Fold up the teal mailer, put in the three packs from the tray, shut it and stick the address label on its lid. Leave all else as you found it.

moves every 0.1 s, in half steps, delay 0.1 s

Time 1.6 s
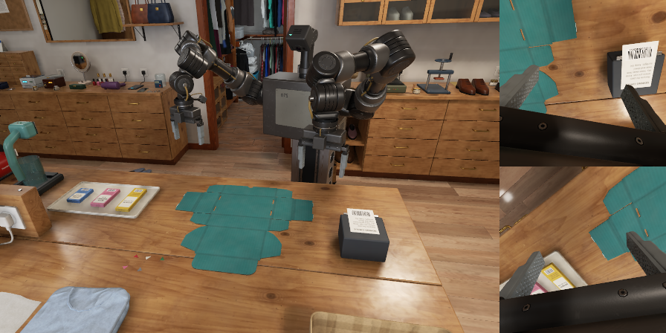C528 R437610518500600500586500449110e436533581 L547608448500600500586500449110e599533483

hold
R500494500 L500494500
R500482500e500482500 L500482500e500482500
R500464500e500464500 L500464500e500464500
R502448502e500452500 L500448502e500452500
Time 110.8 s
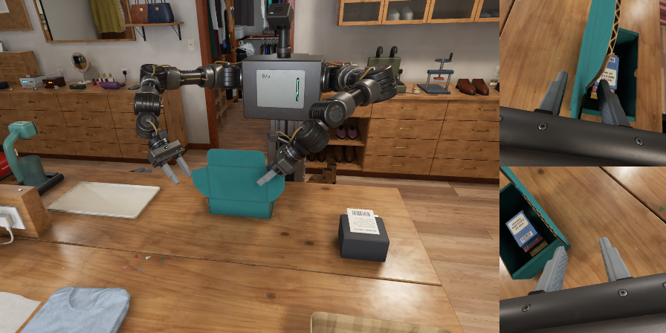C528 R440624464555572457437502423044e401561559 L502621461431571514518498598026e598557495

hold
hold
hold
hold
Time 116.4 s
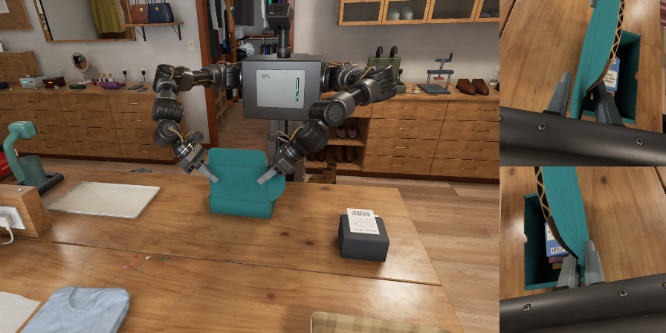C528 R468625468569571488483500401007e418559544 L502621461431571514517498598031e598557495

L532470499498502500500
L558444497494502502500
L566440493494496502500
L560456489494490502500
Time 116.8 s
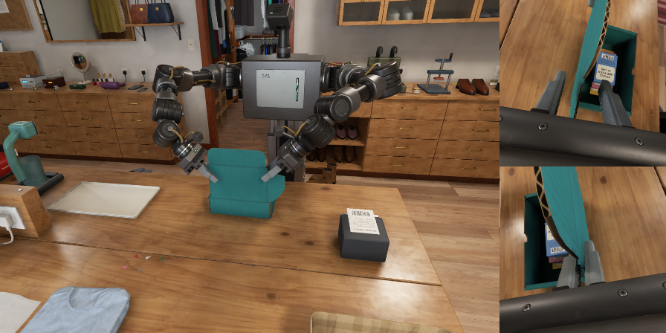C528 R468625468569571488483500402007e418559544 L509614460430571512518501598045e608551497

L552478477498478500500
L547494465500468500500
L543508459500464500500
L539520463500464502500
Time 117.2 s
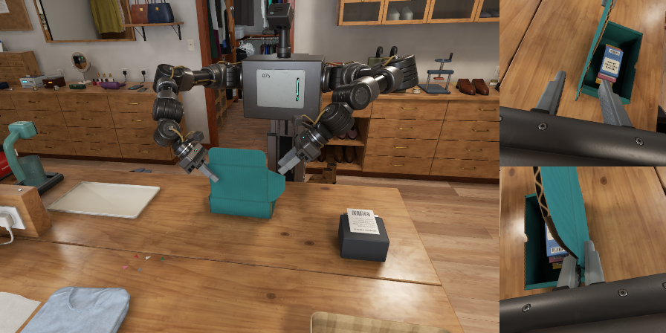C528 R468625468569571488483500402007e418559545 L520610455429571499501502600045e618551499

L531536471500462502500
L520548478500462502500
L508556488500468500500
L500556494500476500500
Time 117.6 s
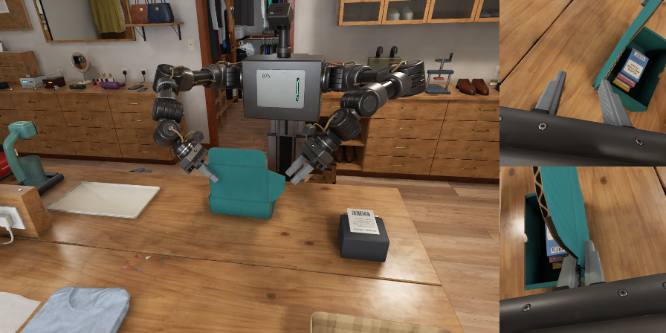C528 R468624468569571488483500402007e418559545 L526618449431570481475502597045e624557499

L488540504
L478516512
L480500522500506500500
L487498530500512500500
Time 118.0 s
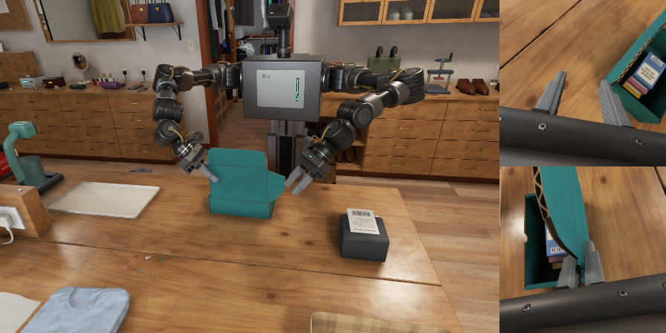C528 R468625468569571488483500401007e418559545 L523624450433570476468502595044e622560498

L491498532500518500500e502490502
L489498530500524500500
L484500528500528500500
L480500526500530498500
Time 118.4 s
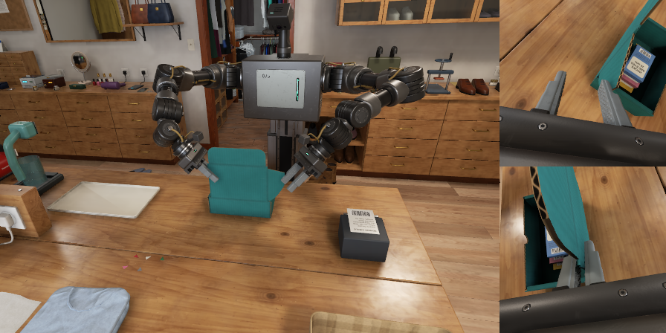C528 R468624469569571488483500401007e418558544 L522624455430570485480502598044e622559498

L476500524500530498500
L474500524500532500500
L470500519500530500500
L468500517500530500497
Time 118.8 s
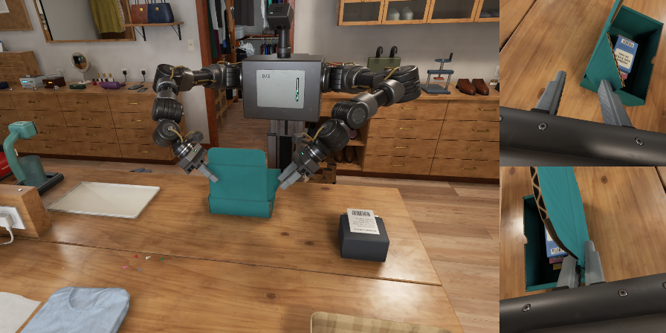C528 R468625469569571488483500401007e418558544 L517624460429571499501502600044e616558497

L466498513500526500500
L468498511500522500495
L474498510
L480500508500504500497
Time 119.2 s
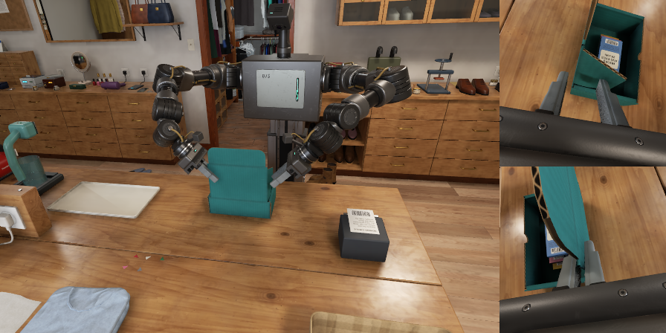C528 R468625468569571488483500401007e418558545 L511624462430571511518502598039e608558496

L486500506
L486500504500500500497
L482498502
L476498502500500502494
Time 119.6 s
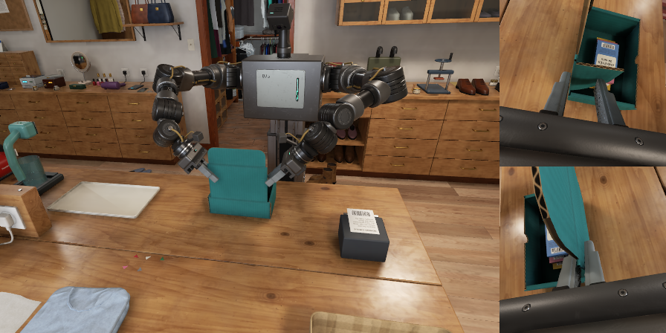C528 R468624468569571488483500402007e418559545 L508624463431571512519502598033e605558495

L474500502
L474500500500500500494
L478498498
L482498498
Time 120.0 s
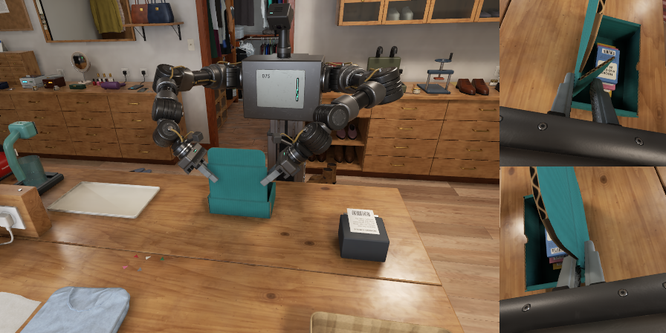C528 R468625468569571488483500401007e418559545 L504624463431571512519502598021e601558495

hold
hold
L500498500498500502497
L500498500498500502491
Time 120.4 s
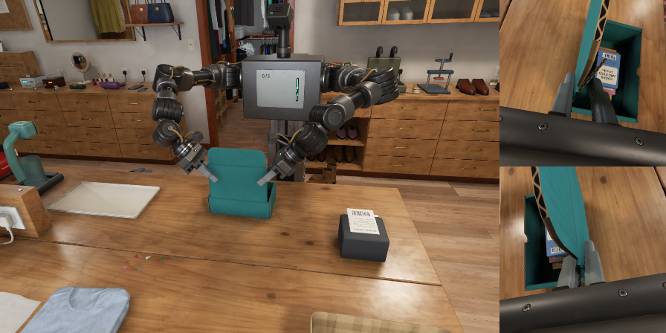C528 R468624468569571488483500401007e418559545 L502624463431571512519502598019e600558495

hold
hold
hold
L498500500500500500493
hold
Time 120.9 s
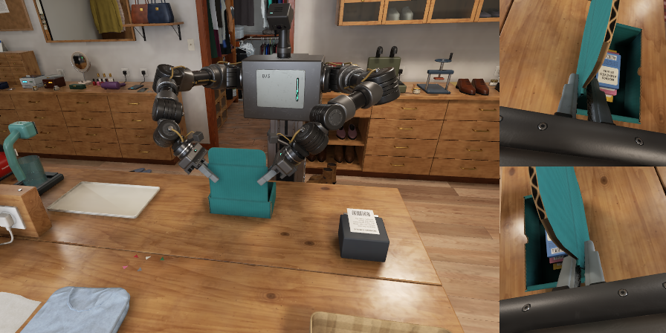C528 R468625468569571488483500401007e418559545 L502624463430571511519503598008e600559495

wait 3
L500500502
hold
hold
R500500506490502500500 L500500508492498500500
R502500512480500502500 L500502514484496502500
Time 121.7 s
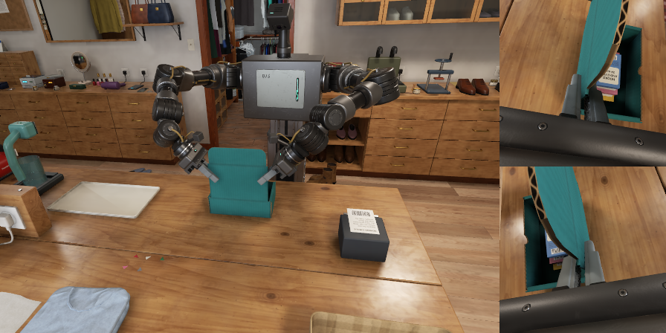C528 R468625468569571488484499401007e417559545 L502624463430571511519503598006e601558495

R502500516474500504500 L500500520478496504500
R502500518474500504500e453496537 L502502520476496504500
R502502518470500503500e451498541 L502504518472498506500
R504506518466502503500 L502508520468500505500
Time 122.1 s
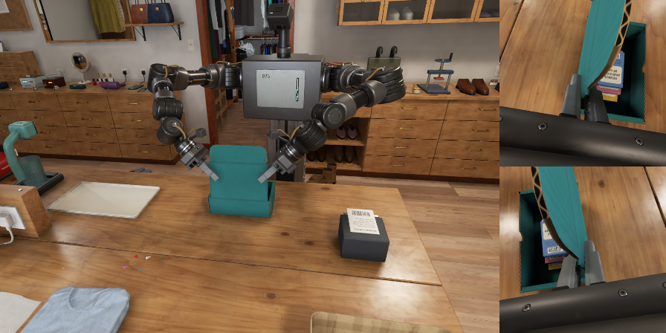C528 R468625472568570476485482403007e407558553 L502625466429570499516519597007e607558496

R504506520464502503500 L504508520466500505500
R504508522464500505500 L504508522466498505500
R504510522464500505500 L504510522466498507500
R504512520464500503500 L504514520464500507500e520516502
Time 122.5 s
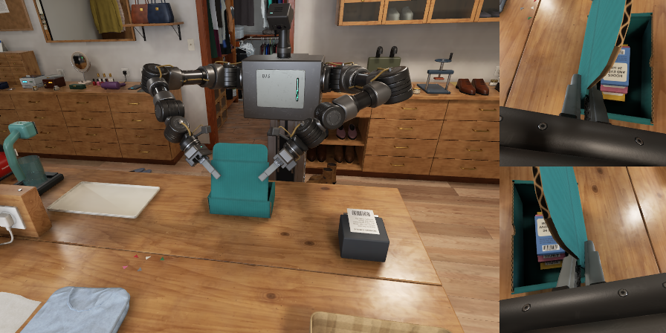C528 R469626476565565459486457411007e399561561 L503626470426565482515542589007e613560496

R504512518464502503500 L502514518464500505500e512520500
R502512516464502503500 L502514518466500505500e514528500
R502514518464500503500 L502514518466500507500
R504516516466500503500 L502516516468500507500
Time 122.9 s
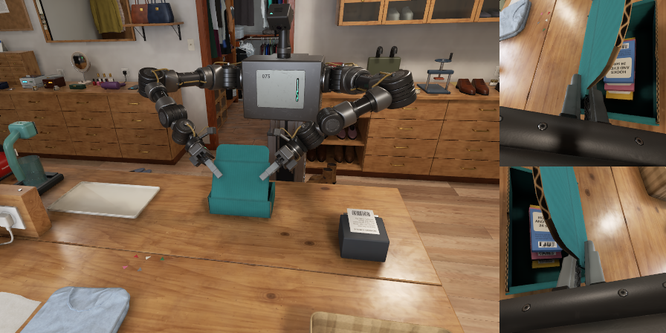C528 R469629480562555444488436424007e393567568 L504629474423555467513564576007e616565496

R502510510478500502500 L502510510480498504500
L500506504492498502500
hold
R502500500500502498525
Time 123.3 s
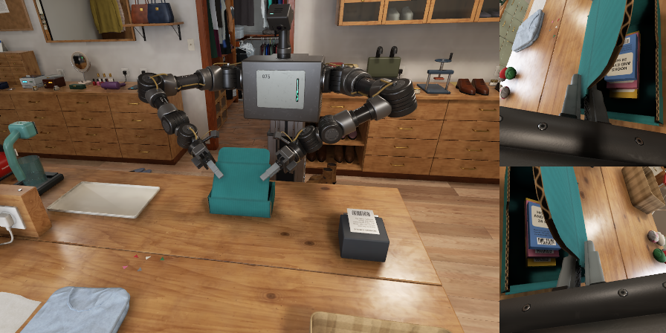C528 R470631481561549438490427433007e391570570 L504630476422549460512573567007e616569496

hold
R502498500500500498500
hold
hold
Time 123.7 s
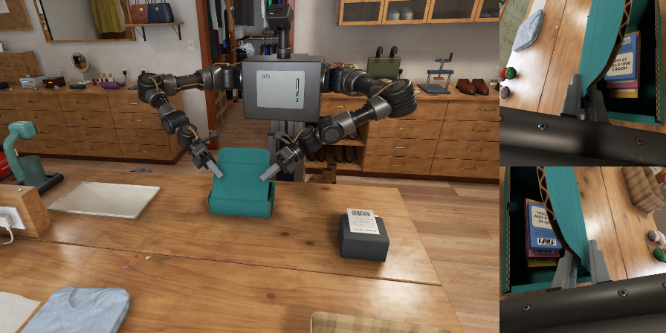C528 R470631481561549438490427433024e391571570 L504631476422549460511573568007e616569496

hold
hold
hold
R500500500
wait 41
R496498500
R476496506
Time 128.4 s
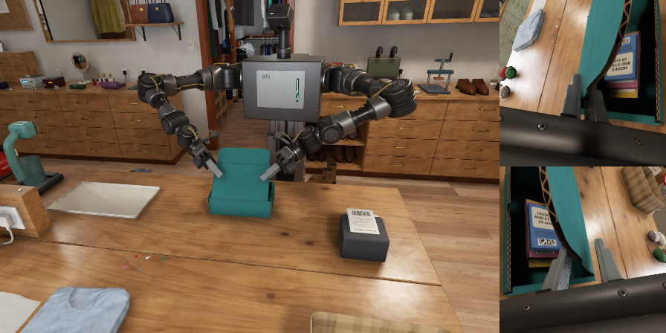C528 R470631481561548438489427433032e391571570 L504631476422549460511573568007e616569496

R450492511502500500508e479486532
R432486515512502498500e477476538
R432478513522502498522e486462528
R464454497532502497500e506446498
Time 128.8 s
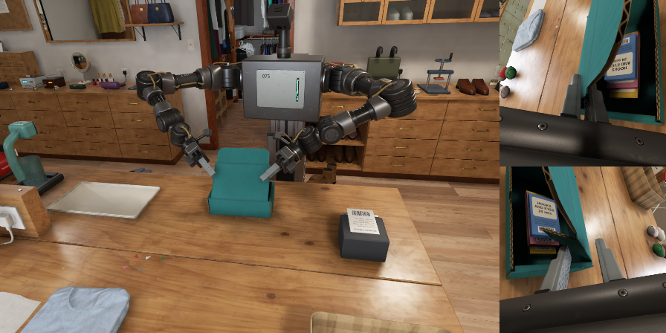C528 R460629484561551440488431429047e387566576 L504631476422549460511573568006e616569496

R502424478538502497500e529426468
R532412473540502499500e545416453 L502500498
R546416479540500499500
R564436499538500499500
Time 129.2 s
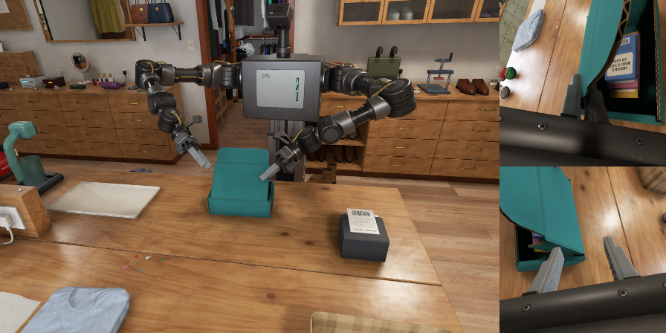C528 R460614480562563454486451414054e395551569 L504630476422549460511573568006e616569496

R584456517534502499500
R600474528526502498500
R608484526520502498500
R610498520512500500500
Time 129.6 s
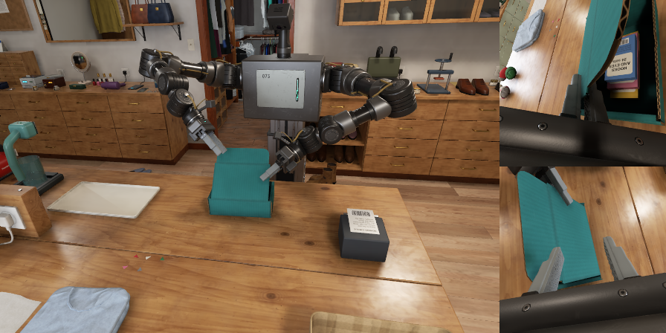C528 R478606483563571468484471406054e404544560 L504631476422549460511573568006e616569496

R608508514506500500500
R594512510
R572510509
R542518519494500500500
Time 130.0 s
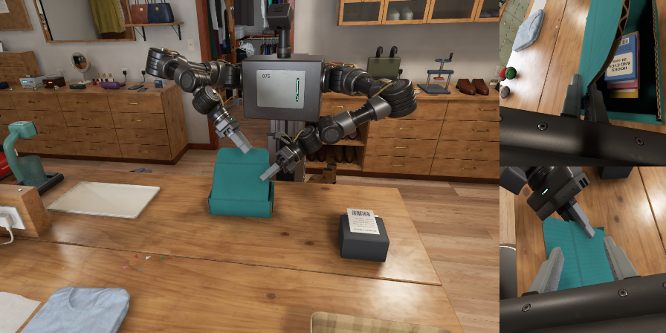C528 R498607486563572471484475404054e413544552 L504630476422549460511573568006e616569496

R518530528490500500500e492512502
R504540528486500502500
R502546518486498502500
R500554504486498502500 L498496498498500502500
